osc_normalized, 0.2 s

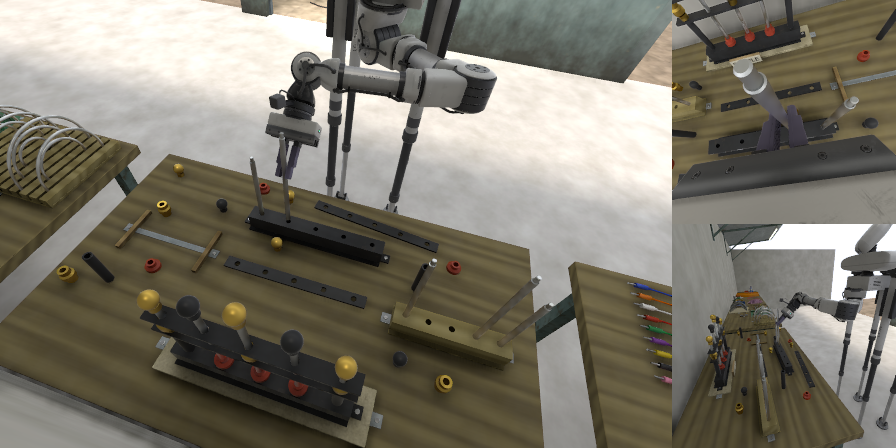R 746 -87 1042, 71 0 -70, 1 -100 1, 12. Base. Camera 1247 164 1556, -61 -15 -78, -30 95 5

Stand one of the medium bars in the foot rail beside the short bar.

[0.001, -0.004, -0.037, 0.000, 0.000, 0.000, 1.00, 0.000, 0.000, 0.000]
